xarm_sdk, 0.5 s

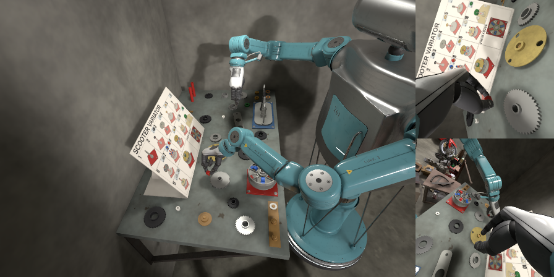R 459 -241 223, 0 0 -100, 42 91 0, 10, tips 15 29 125, 15 65 126, 6 43 74. L 626 -5 67, 27 27 -93, -79 61 -5, 1, tips 15 -36 124, 15 -61 126, 6 -44 64. Base. Camera 602 536 757, 1 -73 -69, -99 9 -12
right.set_servo_cartesian([458.9, -241.0, 223.1, 179.8, -0.1, 155.2])
right.set_gripper_position(87)
right.move_thumb(15.0, 29.2, 124.7)
right.move_index(14.9, 64.8, 125.9)
right.move_middle(6.1, 43.2, 74.1)
left.set_servo_cartesian([626.5, -4.5, 67.3, -176.8, 22.1, -126.4])
left.set_gripper_position(10)
left.move_thumb(15.3, -36.4, 124.3)
left.move_index(15.4, -60.9, 125.5)
left.move_middle(6.4, -44.2, 64.0)
base.move(0.0, 0.0, 0.0)

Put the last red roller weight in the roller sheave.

right.set_servo_cartesian([458.7, -240.6, 223.3, 179.8, 0.0, 155.2])
right.set_gripper_position(88)
right.move_thumb(15.2, 29.8, 124.8)
right.move_index(14.8, 63.7, 125.8)
right.move_middle(6.0, 43.3, 73.9)
left.set_servo_cartesian([510.9, 31.5, 103.1, -179.1, 12.4, -145.0])
left.set_gripper_position(1)
left.move_thumb(16.0, -44.2, 122.1)
left.move_index(16.4, -53.0, 123.3)
left.move_middle(6.4, -45.2, 62.3)
base.move(0.1, 0.1, 0.0)
